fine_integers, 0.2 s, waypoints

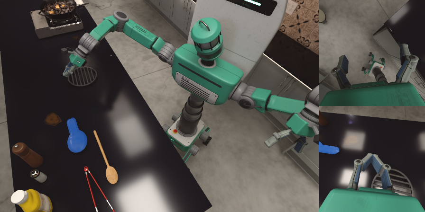R 592 -551 147, 75 -19 -63, -37 -91 -16, 0. L 363 471 284, 42 2 -91, 60 -76 26, 116. Base. Camera 875 275 876, -50 -34 -80, -63 78 6
59167,-55083,14697,27523,-6485,13363,0,36350,47066,28445,27552,10326,6230,11600,0,0,0

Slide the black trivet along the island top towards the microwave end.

55563,-57955,11435,27616,-7535,10924,22,36340,47066,28450,27559,10329,6240,11600,0,14,0
